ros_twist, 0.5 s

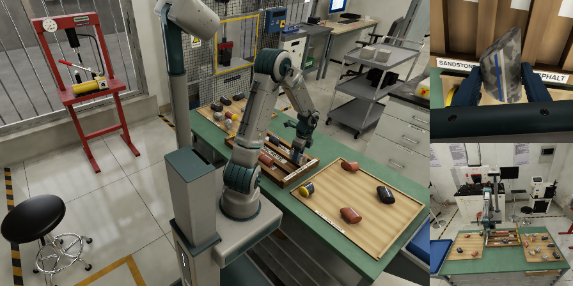R 455 43 114, -1 0 -100, 97 24 0, 49. Base. Camera -386 -466 886, 46 65 -60, 81 -59 -1

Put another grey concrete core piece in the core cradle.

twist: {linear: {x: 0.016, y: 0.115, z: 0.000}, angular: {x: -0.02, y: -0.01, z: -0.41}}
gripper: {position: 0.038}
cmd_vel: {linear: {x: 0.000, y: 0.000}, angular: {z: 0.000}}
